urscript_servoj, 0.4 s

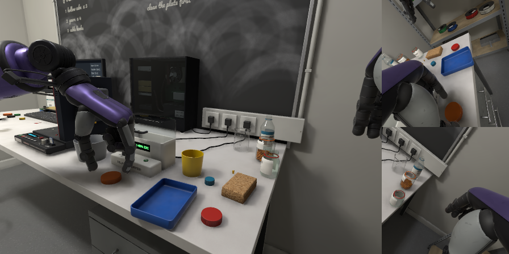R joints 42 29 -11 110 29 -103 19, 806 -434 943, 0 0 -100, 100 0 0, 168, tips 26 -18 216, 37 182 218, 7 183 219, -22 184 213, -49 181 180. L joints 41 44 -46 122 62 -72 -4, 607 181 792, 0 0 -100, -47 88 0, 46, tips 26 -32 217, 26 -132 219, 11 -76 130, -17 -70 116, -37 -68 104. Torso joints 416. Camera 270 -289 1045, 84 48 -24, 51 -86 4
servoj([0.7266, 0.5097, -0.1858, 1.9207, 0.5135, -1.7920, 0.3318]) # right
rq_move(0) # right
set_thumb([0.026, -0.018, 0.216]) # right
set_index([0.037, 0.182, 0.218]) # right
set_middle([0.007, 0.183, 0.219]) # right
set_ring([-0.022, 0.184, 0.213]) # right
set_little([-0.049, 0.181, 0.180]) # right
servoj([0.7130, 0.7726, -0.7979, 2.1265, 1.0813, -1.2504, -0.0718]) # left
rq_move(184) # left
set_thumb([0.026, -0.032, 0.217]) # left
set_index([0.026, -0.132, 0.219]) # left
set_middle([0.011, -0.076, 0.130]) # left
set_ring([-0.017, -0.070, 0.116]) # left
set_little([-0.037, -0.068, 0.104]) # left
set_torso([0.416])

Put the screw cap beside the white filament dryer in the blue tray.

servoj([0.6830, 0.7721, -0.8093, 2.1091, 1.0557, -1.2150, -0.0904]) # left
set_thumb([0.027, -0.031, 0.218]) # left
set_index([0.027, -0.133, 0.219]) # left
set_ring([-0.017, -0.070, 0.115]) # left
set_little([-0.036, -0.068, 0.105]) # left
